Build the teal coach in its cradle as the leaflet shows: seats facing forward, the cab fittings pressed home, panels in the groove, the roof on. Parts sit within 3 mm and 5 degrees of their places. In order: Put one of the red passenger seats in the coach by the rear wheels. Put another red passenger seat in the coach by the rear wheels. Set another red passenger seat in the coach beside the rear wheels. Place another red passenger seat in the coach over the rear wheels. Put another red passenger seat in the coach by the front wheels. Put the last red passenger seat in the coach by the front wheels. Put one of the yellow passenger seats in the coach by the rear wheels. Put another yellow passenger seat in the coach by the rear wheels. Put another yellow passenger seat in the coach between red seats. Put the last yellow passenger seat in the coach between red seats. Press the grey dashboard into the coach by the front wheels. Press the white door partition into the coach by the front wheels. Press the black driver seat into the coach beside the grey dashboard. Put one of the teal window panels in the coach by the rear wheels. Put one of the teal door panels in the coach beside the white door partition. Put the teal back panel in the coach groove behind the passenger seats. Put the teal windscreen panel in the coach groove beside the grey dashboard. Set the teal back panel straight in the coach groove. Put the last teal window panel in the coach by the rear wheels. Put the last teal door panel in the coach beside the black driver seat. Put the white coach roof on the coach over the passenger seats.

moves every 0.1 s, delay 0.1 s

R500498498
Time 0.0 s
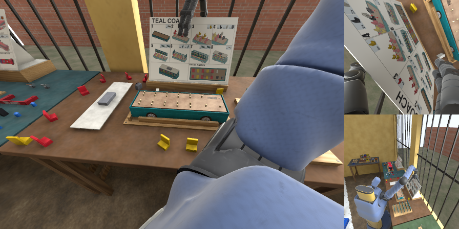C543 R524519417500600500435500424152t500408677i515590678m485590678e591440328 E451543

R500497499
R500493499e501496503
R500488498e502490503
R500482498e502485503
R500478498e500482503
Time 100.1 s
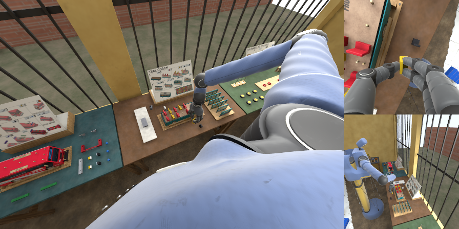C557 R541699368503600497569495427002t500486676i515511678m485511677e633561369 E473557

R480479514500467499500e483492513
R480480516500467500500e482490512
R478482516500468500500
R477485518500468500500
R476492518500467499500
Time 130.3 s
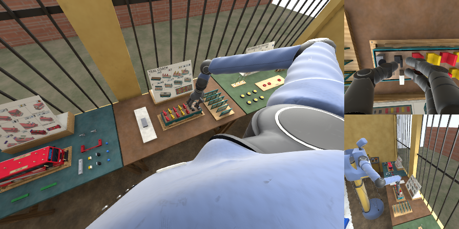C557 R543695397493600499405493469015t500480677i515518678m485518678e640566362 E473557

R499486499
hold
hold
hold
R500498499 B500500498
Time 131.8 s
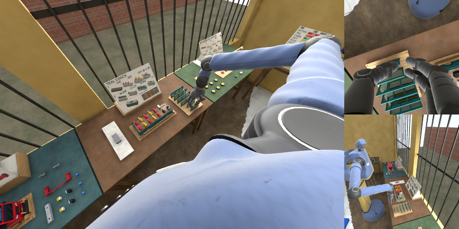C557 R542690397493600499405493469015t500480677i515518678m485518678e637563363 E473557

hold
hold
hold
hold
hold
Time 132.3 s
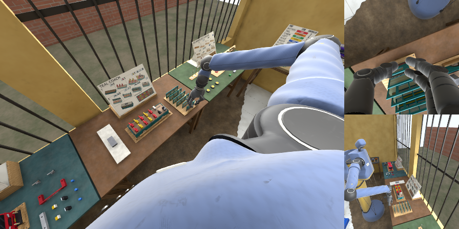C557 R543690398493600499405493469015t500480677i515518678m485518678e641563362 E473557

R495500507500493500500 B500500500
R487500516500484500500
R479501525500476500500
R475503530500471499500
R473503533501468499500e464503527
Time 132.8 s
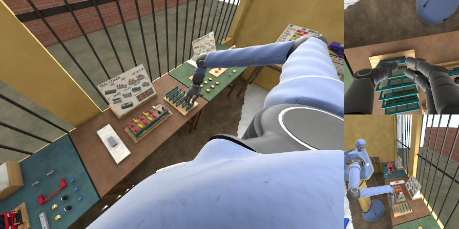C557 R536691406493600496418492444015t500480677i515518678m485518678e634564367 E473557

R473503534501467500500e463500526
R473502534501467500500
R473502533501467499500
R474502533501467499500
R474502533501468499500
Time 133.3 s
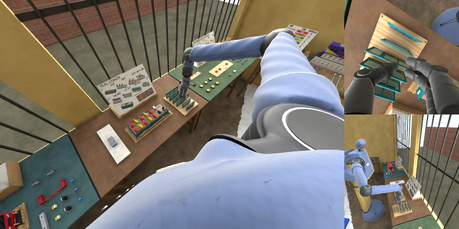C557 R522694426497600493468493406015t500480677i515518678m485518678e613565381 E473557

R473503533501468500500e455499520
R472503533501467500500e453497519
R473502533502467500500e452498518
R474502533502467499500
R474502533502468500500
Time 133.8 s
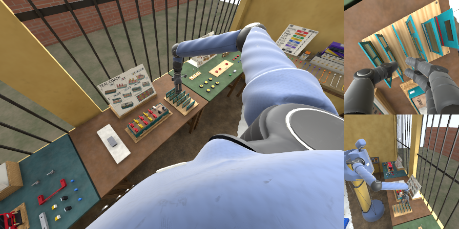C557 R508696445501600493530493405015t500480677i515518678m485518678e589563392 E473557

R475504531501469500500
R482506522501476500500
R489507513502484500500
R496505504502491500500
hold
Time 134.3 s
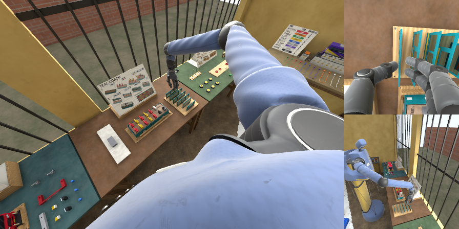C557 R498700458504600495569494428015t500480677i515518678m485518678e568563397 E473557

R500498498
hold
R499500499t500504500i500496500m500496500
R500506499t500505500i500495500m500495500
R500512499500501500500t500505500i500495500
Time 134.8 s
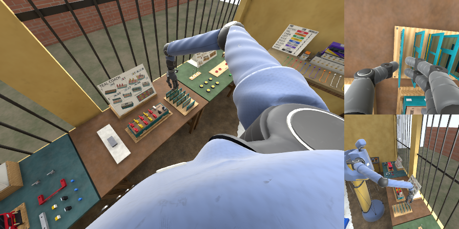C557 R498701458504600496569494428012t500482677i515517678m485517678e567564397 E473557

R500515499t500505500i500495500m500495500
R500513499t500505500i500495500m500495500
R501507499t500505500i500495500m500495500
R500501498t500501500i500499500m500499500
Rt500505497i500496498m500497498
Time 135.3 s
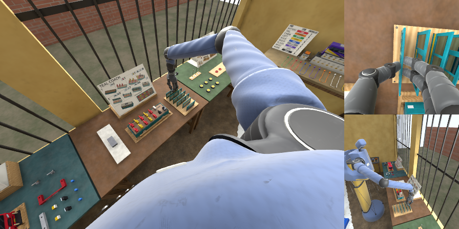C557 R498708458504600496569494428001t500488677i515511679m485511679e565568397 E473557

R500497498t500509495i500493496m500493496
R500485498t500512494i500491496m500491496
R499472498
R500462498e502481503
R499457498e503478502
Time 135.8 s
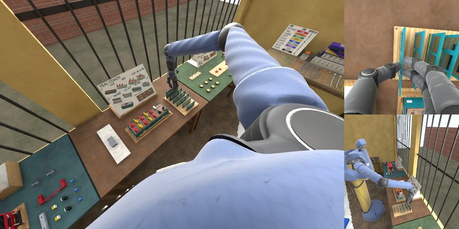C557 R498700458504600496569494428000t500489676i515510678m485511678e568565397 E473557

R495456494e503479501
R490458488
R478469476
R467482464e488493503
R462490457
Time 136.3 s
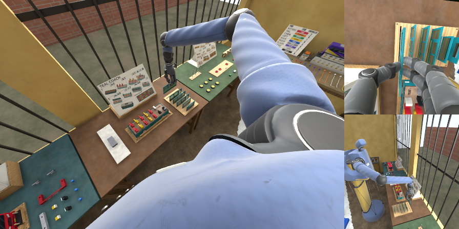C557 R491680451503600496569495428000t500489676i515510678m485511678e572553397 E473557

R460491456e478487504
R461492456
R460492455
R461494455
R460493456e471492503
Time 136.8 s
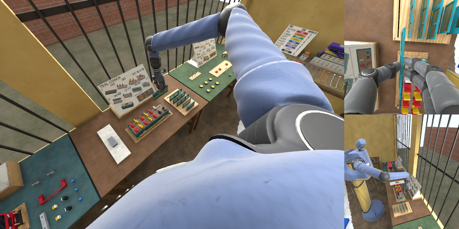C557 R470677427504600496569495428000t500489676i515510678m485511678e562549399 E473557

R461496456e466486502
R460496456e465492501
R461497455
R461497456
R461499455
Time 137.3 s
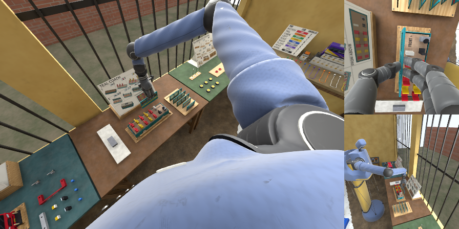C557 R448675403504600496569494428000t500489676i515510678m485511678e545544400 E473557

R461499456
R461499456500501500500e462505497
R462501457
R468509464500500501500
R476519473
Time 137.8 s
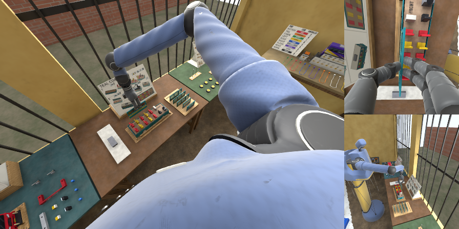C557 R427676380504600496568494427000t500489676i515510678m485511678e523548398 E473557

R487524485
R496523494
R500513498
hold
hold
